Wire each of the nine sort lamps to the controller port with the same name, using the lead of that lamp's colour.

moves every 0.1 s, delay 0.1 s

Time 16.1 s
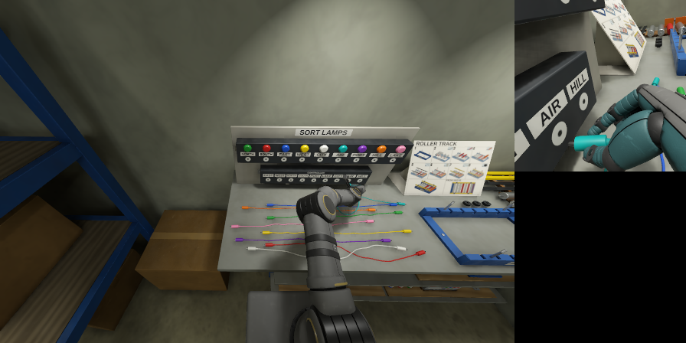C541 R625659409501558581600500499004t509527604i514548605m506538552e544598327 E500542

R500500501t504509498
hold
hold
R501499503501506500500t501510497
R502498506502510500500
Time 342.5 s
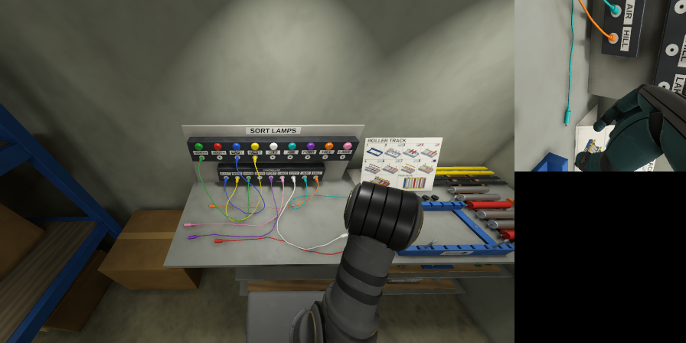C541 R611646364568571520472500596017t513519604i513560605m505537562e550553293 E500542

hold
hold
hold
hold
R501507491
R501516481
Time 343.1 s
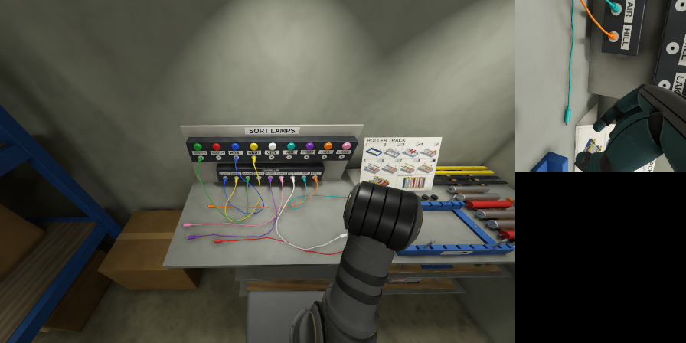C541 R611646364568571520472500596017t513519604i513560605m505537562e550553293 E500542

R501530466
R501540455
R502545449
R502544449
R502536457
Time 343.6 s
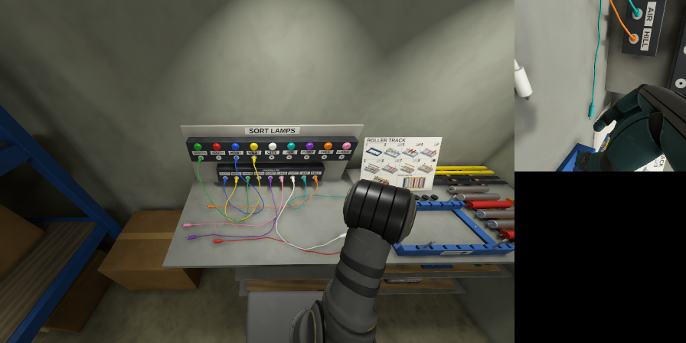C541 R611659349568571520472500596017t513519604i513560605m505537562e552556297 E500542

R501527468
R501516481
hold
hold
hold
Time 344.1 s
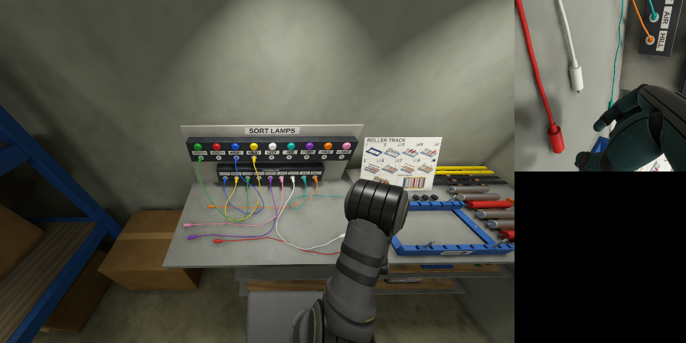C541 R611668339568571520472500596017t513519604i513560605m505537562e557561303 E500542

hold
R503510501500501500500
R507519501
R509527501499501499500
R509528502
R506524501
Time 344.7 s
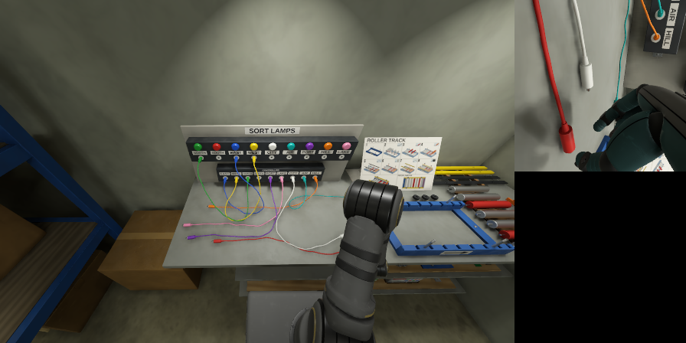C541 R613672339568571519473500596017t513519604i513560605m505537562e559565307 E500542

R504518501
hold
R501505500
hold
Rt500502500i500498500
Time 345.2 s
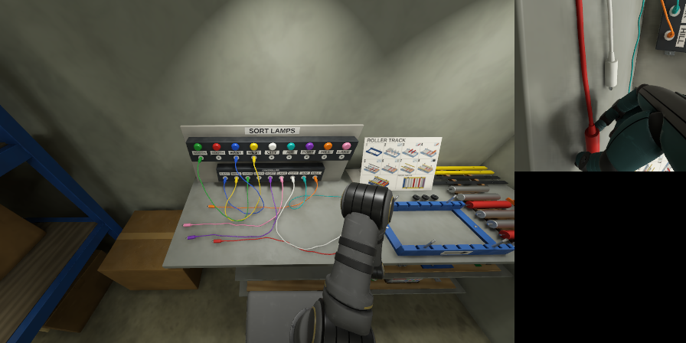C541 R615679339569570519473501596017t513519604i513560605m505537562e561572312 E500542

Rt501509498i501491498m500500499
Rt502517496i502483496m500500497
Rt503524492i504476492
R500499500t502520492i503480492m500500497
R500499500t502519493i503481492m500500497
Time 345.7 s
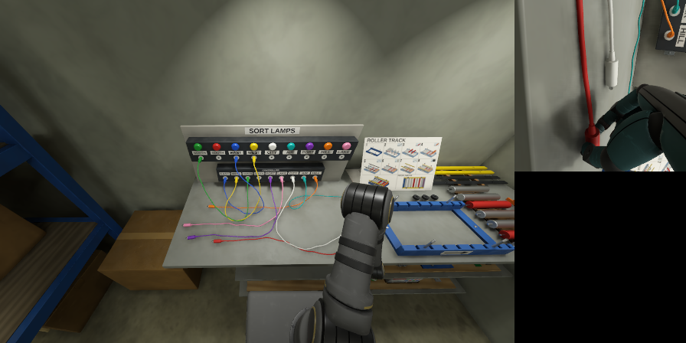C541 R615679339569570519473500596002t513529602i514551604m506537559e562572312 E500542

Ri503481492
Rt501513496i502487496m500500497
Rt501506498i501494498
Rm500500498
Rm500500498
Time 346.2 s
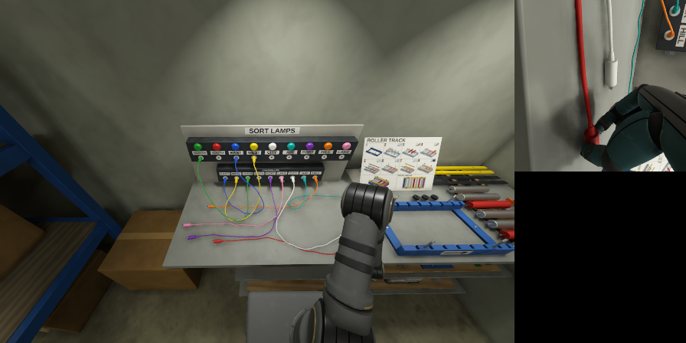C541 R615679339569570518473501596003t513528603i514551604m506537555e561572312 E500542

Rt501509498i501491498
Rm500501498
hold
hold
R500493502t501510497i501490497
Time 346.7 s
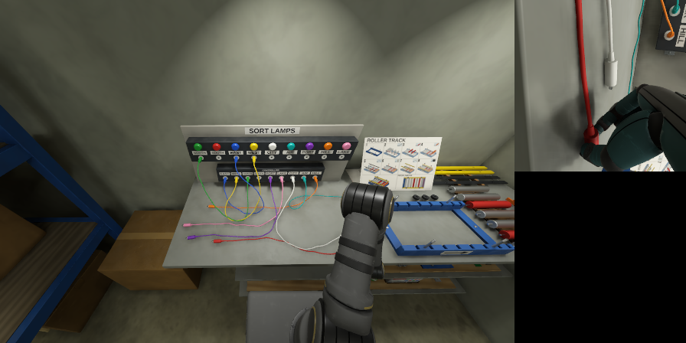C541 R615679339569570518473501596004t513528604i514551605m506538552e561572312 E500542

R500482504
R498473509500499500500
R496469516500497500500
R494469522501496500500
R493469525500495500500
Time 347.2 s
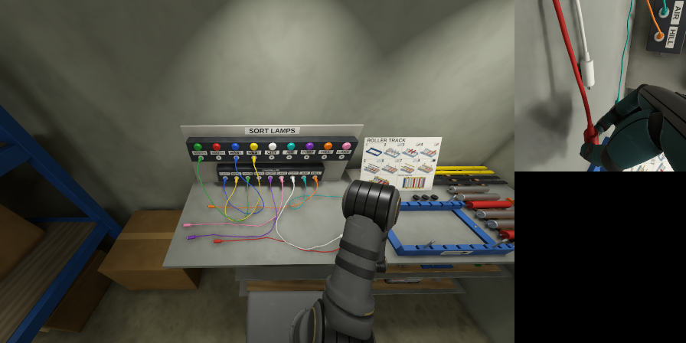C541 R614670343568570520471501596004t513528604i513551605m506538552e558564306 E500542

R491470529500494500500
R489469536500492500500
R487469542500491500500
R485468546500489500500
R484468543500489500500
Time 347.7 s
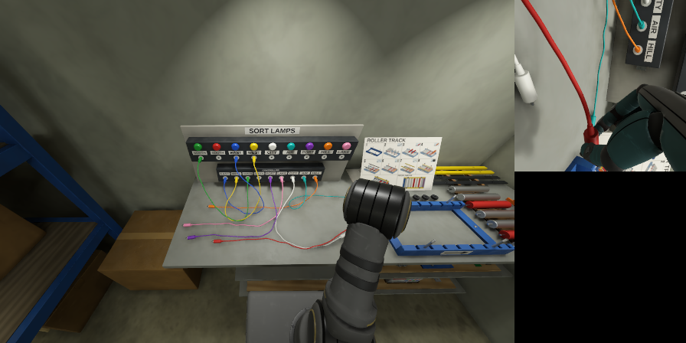C541 R610659356566570526463501593004t513528604i513551605m506538552e554558300 E500542

R483468537501488500500
R483469530501488500500
R483469526500488500500
R478468528500486500500
R469465534500482500500
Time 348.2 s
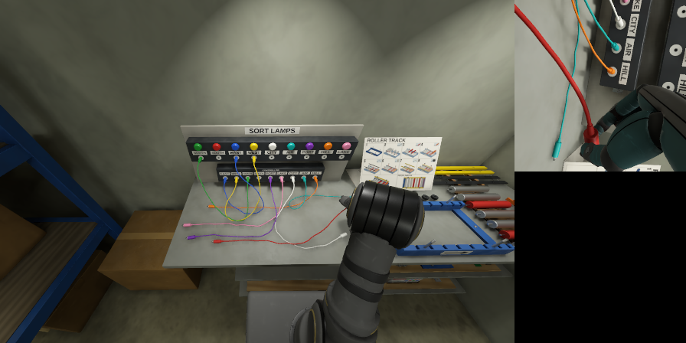C541 R603647370561570537448500585004t513528604i513551605m506538552e552554295 E500542

R460466538500479501500
R452470537500477501500
R446479532500476500500
R441487524500476500500
R438494518500476500500
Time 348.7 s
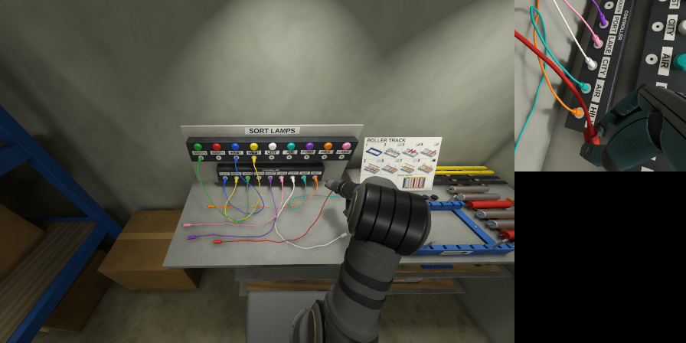C541 R585635384548571553426500567004t513528604i513551605m506538552e550552291 E500542

R437497515500475501500
R436499513500475500500
R436500512500475500500
R435500510500476500500
R436500507500476501500
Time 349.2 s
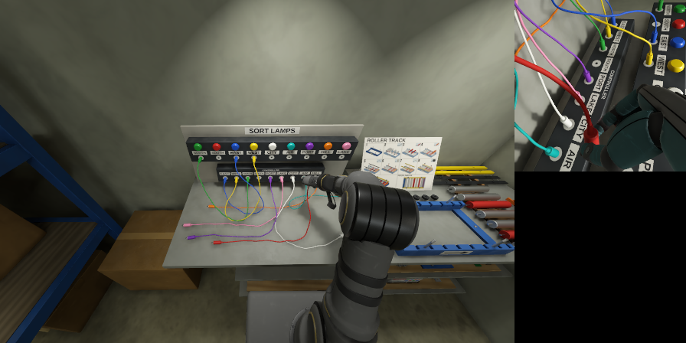C541 R559634390528570565408501538004t513528604i513551605m506538552e547553293 E500542

R437501505500476501500
R440502504500477501500
R445506506500480500500
R452512510500483500500
R461520514500487500500
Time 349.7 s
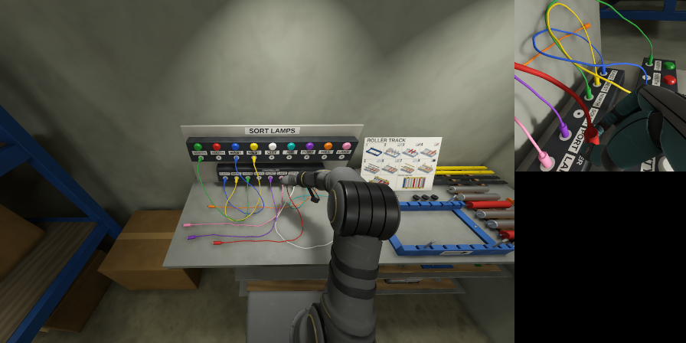C541 R532636393505571571400500506004t513528604i513551605m506538552e544556298 E500542

R471527518
R477532520500496501500
R480533522
R479532523
R475528522t501512496i502487495
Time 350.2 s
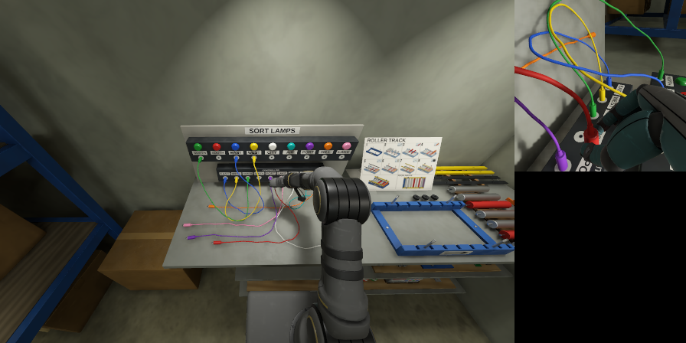C541 R522646400499571571400500499004t513528604i513551605m506538552e542562307 E500542

R470524521t501515495i503484494
R467519520t501518493i503482492
R468517521t502520492i503480491
R472516523t502518493i503482492
R478514523t502516494i502484494
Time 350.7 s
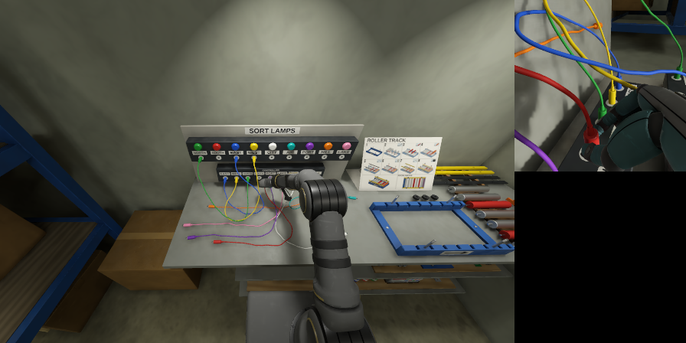C541 R511655409499571571400500499003t512529604i515550605m506538552e539572316 E500542

R484511521t503518494i502482493
R490508515t503517494i503484494
Rt502511497i502489497
Ri501489496
Rt502512497
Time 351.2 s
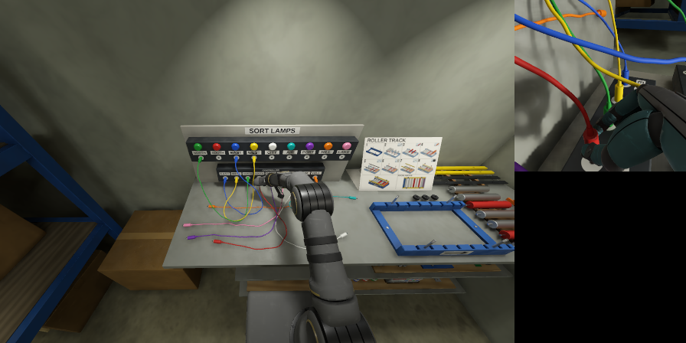C541 R505659416499571571400500499003t512528604i514551605m506538552e535580320 E500542

Ri501488496
hold
hold
hold
R501499500
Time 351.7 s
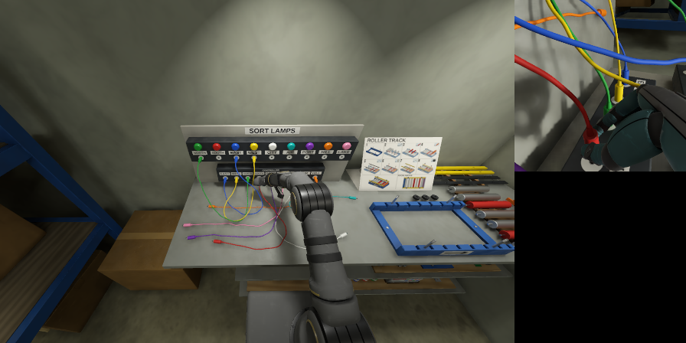C541 R505660416499571571400500499003t512529604i513551605m506538552e535580320 E500542

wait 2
R501499501497503500500
R501499503495505500500
R500499505495505500500
R500499506
R500499506
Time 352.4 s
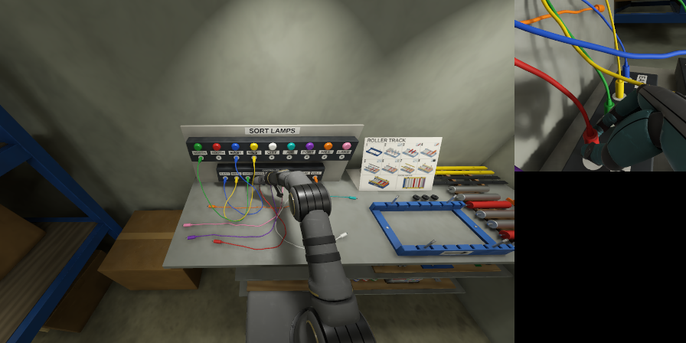C541 R505659417502574568400500503003t512529604i513551605m506538552e534581321 E500542

R501499505
R501499505
R502499505
Rt502516494i503485494
Rt502518493i503482493
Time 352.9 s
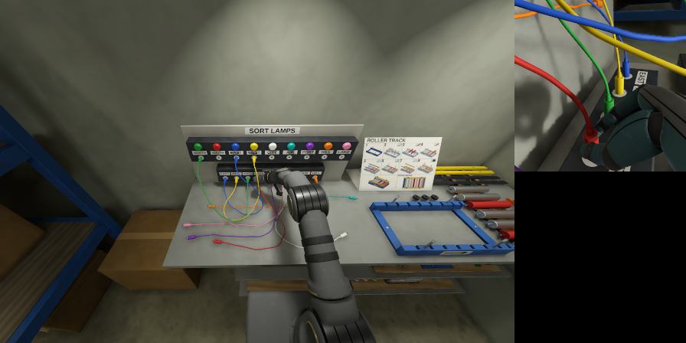C541 R505659419502574567400500504003t513529605i513551605m506538552e534582321 E500542

Rt502521492i503480492
Rt503523490i504478490
Rt503525489i504475488
Rt503526488i501474487
Rt504526488
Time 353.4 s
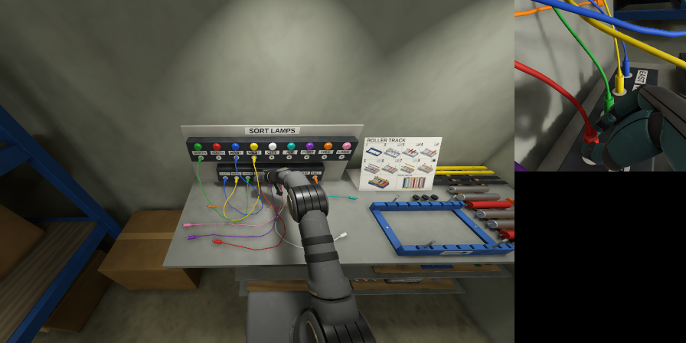C541 R505659419502574567400500504002t512529604i514550605m506538552e534583322 E500542

hold
R500500502501502500500t505532483i505469482
R499501502502505500500t506533482i506468481
R499501503502506500500i506467480
R501501505
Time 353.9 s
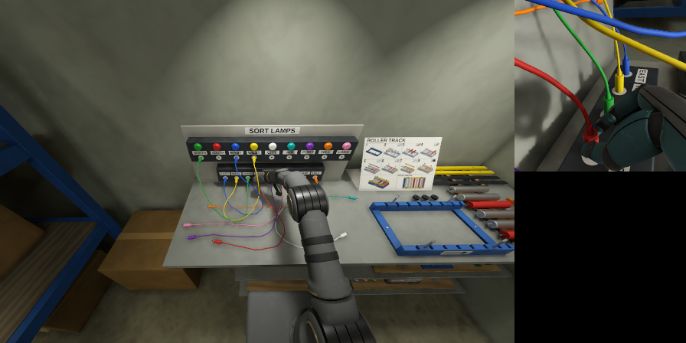C541 R505659419504573568400500506002t512530604i514550605m506538552e533582322 E500542

R503500507
R504500509
R505500509
hold
hold
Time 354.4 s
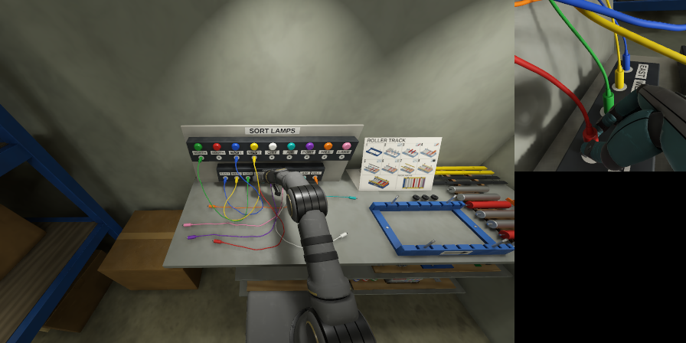C541 R505660421506573568400500509002t513530604i514550605m506538552e533583322 E500542

hold
R504499504t503526488i505474487
R503499503t501509497i501491497
R502499502t500499500i500501500
R502499501t500499500i500501500
R501500500t500498500i500501500
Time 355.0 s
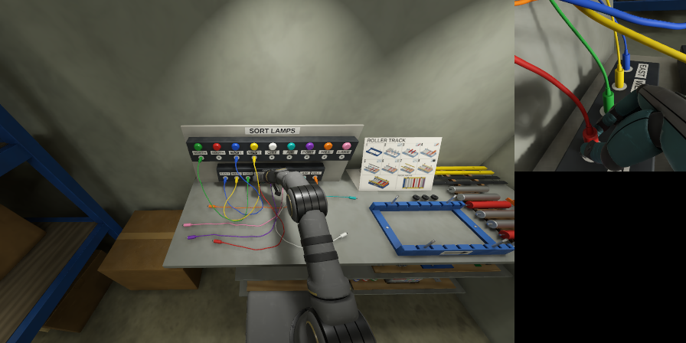C541 R505659421506573568400500509004t513529604i513552606m506538552e533583322 E500542

Rt500498500i500501500
Rt500493500i500504500m500500502
Rt500492500i500508499m500499505
hold
Ri499503500m500500505
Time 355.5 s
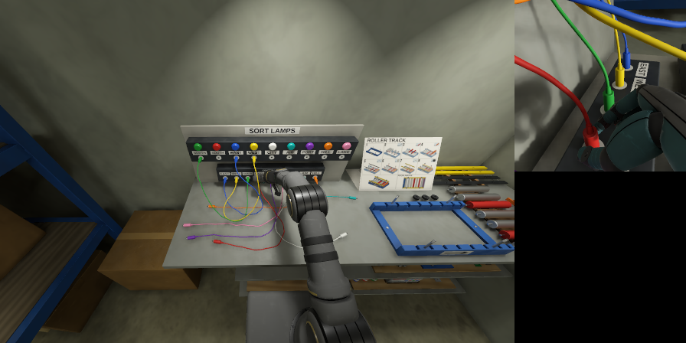C541 R505659420506573568400500509014t513521604i513558605m506537556e533583321 E500542

Rm500500505
R501498499
R502493494i500499500m500500503
R503487488
R505482482
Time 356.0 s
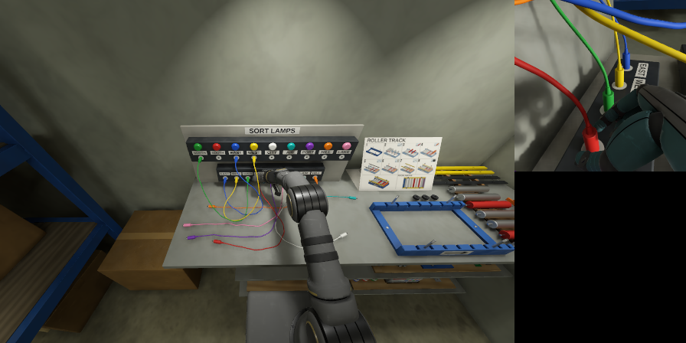C541 R505659420506573568400500509017t513519604i512560606m506537561e533582321 E500542

R509479478
R519479477
R530482477
R538483477
R540483476
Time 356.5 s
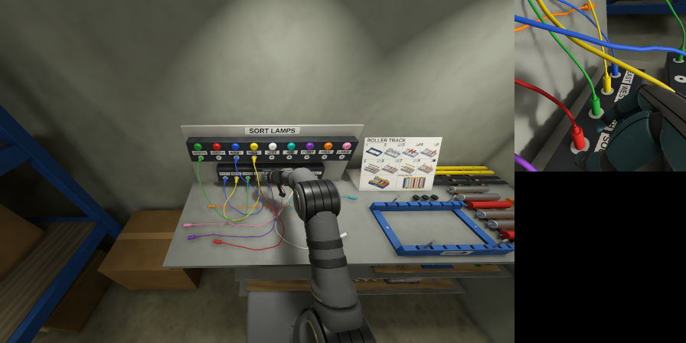C541 R510652412506573568400500509017t513519604i513560605m506537562e536571315 E500542

R536480472
R530477468
R524473463
R519471460
R516473461498501501500
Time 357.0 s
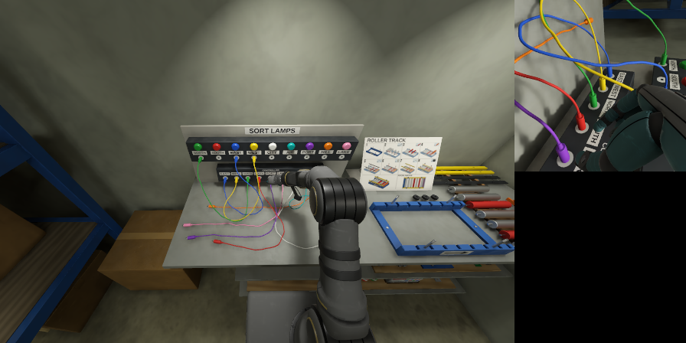C541 R524643401506573569400500509017t513519604i513560605m506537562e541561305 E500542

R514478464496503504500
R513486469494506507500
R512494474491509511500
R511501479489511514500
R511506482488513516500
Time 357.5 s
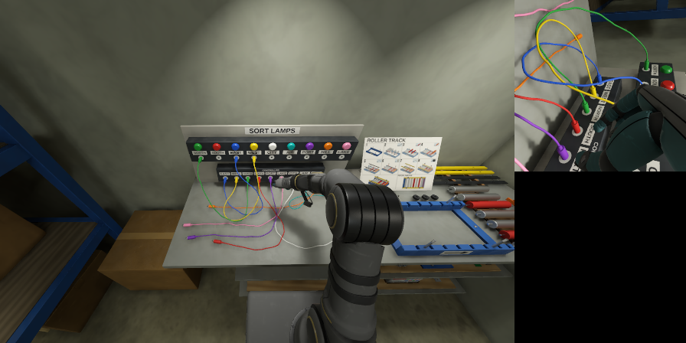C541 R530636386505577563402492517017t513519604i513560605m506537562e543552292 E500542

R511509483487513517500
R511511483487514517500
R511511483487514517500
R512511482487514517500
R512510481487514517500
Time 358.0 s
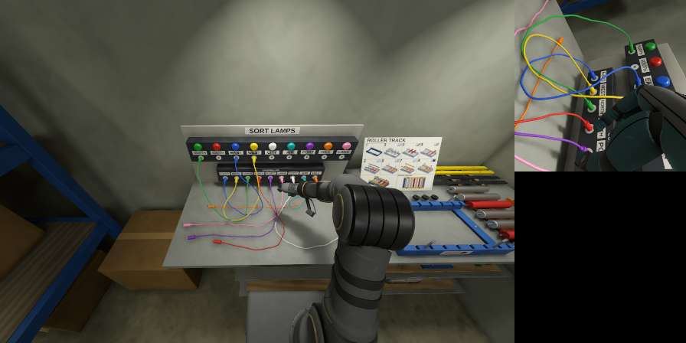C541 R533639379497587550409477535017t513519604i513560605m506537562e545552292 E500542

R512510480486514517500
R512511480486514518500
R512511480486514518500
R512511479487514518500
R512511478487514517500
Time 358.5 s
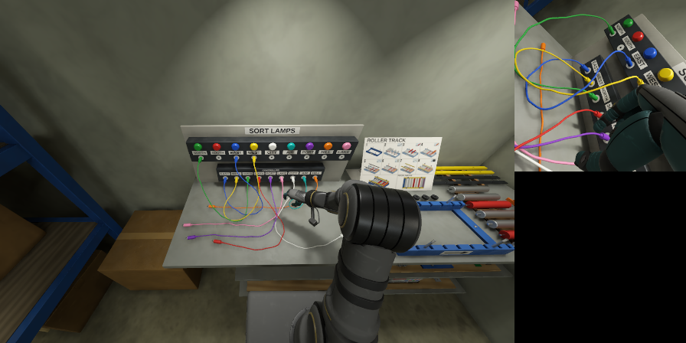C541 R537644370484592535425465557017t513519604i513560605m506537562e547552292 E500542

R512511478487514517500
R512512478487514517500
R512512478487514517500
R512512477487514517500
R512512477487514517500
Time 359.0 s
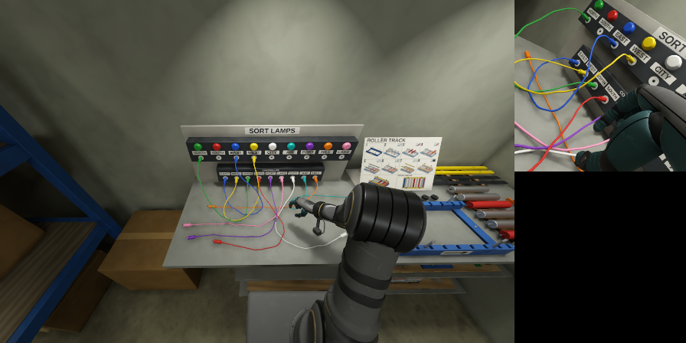C541 R541648361467592523448462576017t513519604i513560605m506537562e550553292 E500542

R512512478486514518500
R512512479487514518500
R512512480487514517500
R511512480487514517500
R511512481486514517500
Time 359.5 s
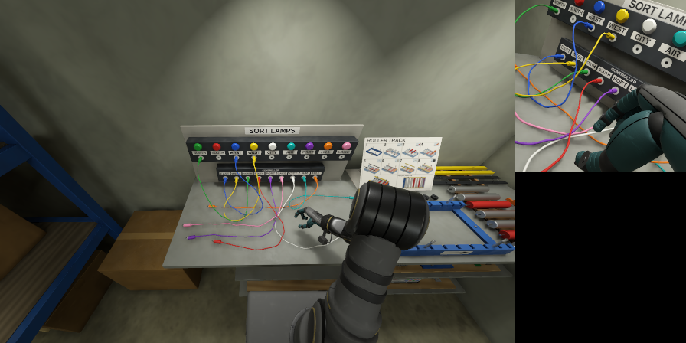C541 R545653352450585516473467590017t513519604i513560605m506537562e553555294 E500542

R512513481486514517500
R512513481487514517500
R512513481487514518500
R511512481487514518500
R511512481487514517500
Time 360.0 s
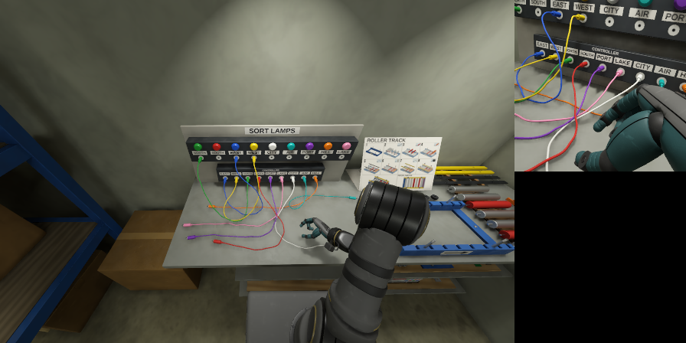C541 R550658343432572513500483599017t513519604i513560605m506537562e560559299 E500542

R510512482488513515500
R508509485490510513500e509510508
R506507490493507509500
R504504494496504506500
hold
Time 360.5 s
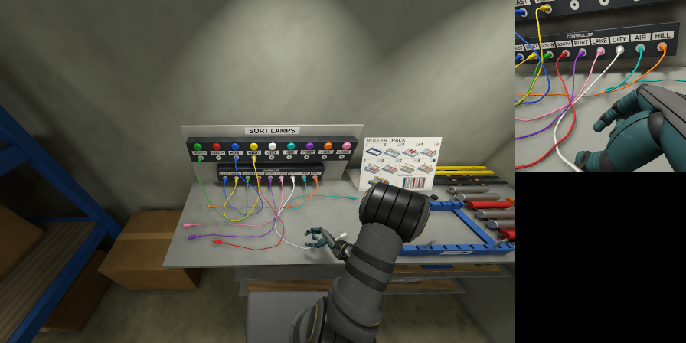C541 R553661337422560514516498599017t513519604i513560605m506537562e563562301 E500542

R501500499499501501500
R500500500
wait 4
R500500501
hold
hold
B500502500
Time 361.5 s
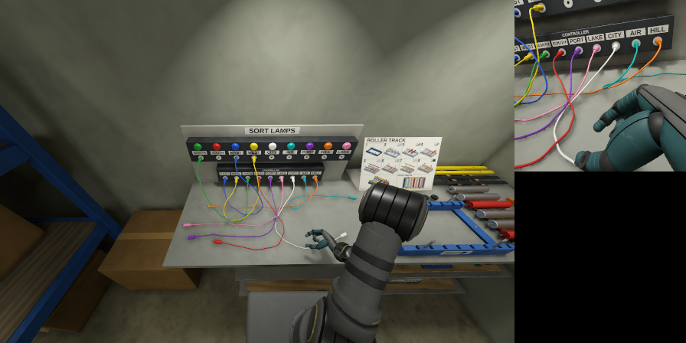C541 R553662337421559515518500598017t513519604i513560605m506537562e564562301 E500542

B500510500
R499500500 B500522500
B500534500
B500543500
B500552499
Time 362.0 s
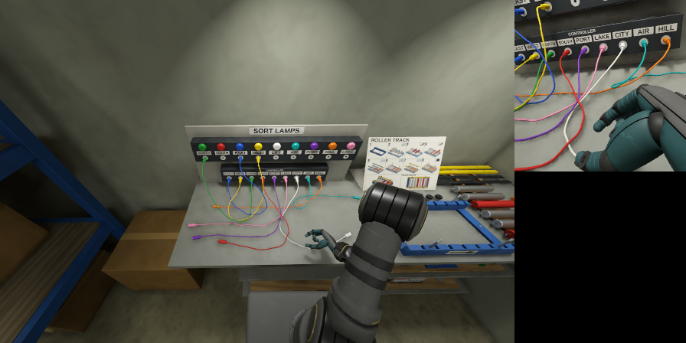C541 R553662337420559515518500598017t513519604i513560605m506537562e563562301 E500542

B500559499
B500564500
B500567500
B500568499
B500567499
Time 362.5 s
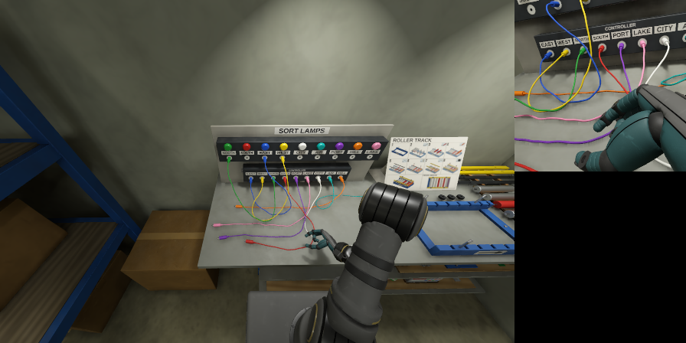C541 R553662337420559515518500598017t513519604i513560605m506537562e563562301 E500542

B500564500
B500559500
B499552500
B499543500
B500533500
